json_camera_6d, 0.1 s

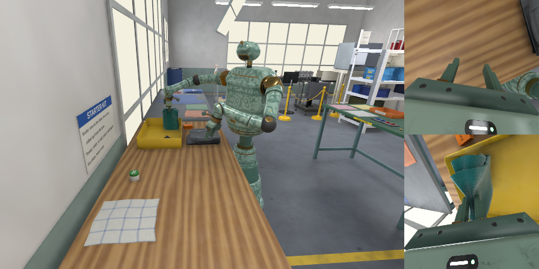R -297 -224 1976, -7 68 73, 6 73 -68, 14. L 44 13 1402, -30 80 51, 55 -29 78, 55. Base. Camera 1518, 2 -93 -36
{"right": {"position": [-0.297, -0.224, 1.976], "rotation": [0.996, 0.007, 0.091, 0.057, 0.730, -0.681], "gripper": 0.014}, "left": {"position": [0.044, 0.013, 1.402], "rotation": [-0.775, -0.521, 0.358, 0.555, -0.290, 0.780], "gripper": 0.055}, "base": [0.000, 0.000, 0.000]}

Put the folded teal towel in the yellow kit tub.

{"right": {"position": [-0.296, -0.215, 1.969], "rotation": [0.996, 0.005, 0.090, 0.056, 0.745, -0.665], "gripper": 0.007}, "left": {"position": [0.045, 0.013, 1.402], "rotation": [-0.775, -0.521, 0.357, 0.555, -0.290, 0.780], "gripper": 0.055}, "base": [0.000, 0.000, 0.000]}
